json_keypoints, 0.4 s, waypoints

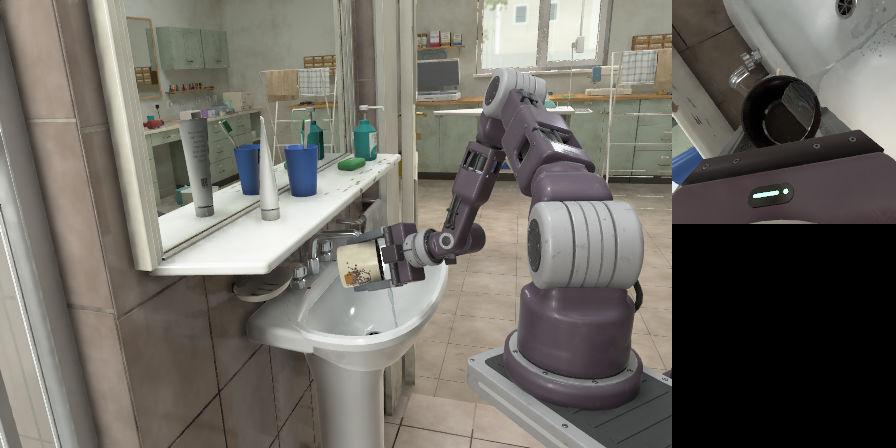R 671 -53 901, 83 40 -38, -46 11 -88, 85. Camera -204 401 1294, 87 -40 -29, -44 -90 -5
{"arm": {"points": [571.2, -101.4, 947.2, 695.1, -59.0, 947.7, 647.1, -47.6, 855.1]}}

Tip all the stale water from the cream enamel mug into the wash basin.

{"arm": {"points": [567.7, -117.2, 939.3, 692.9, -86.3, 939.0, 646.6, -44.9, 867.4]}}
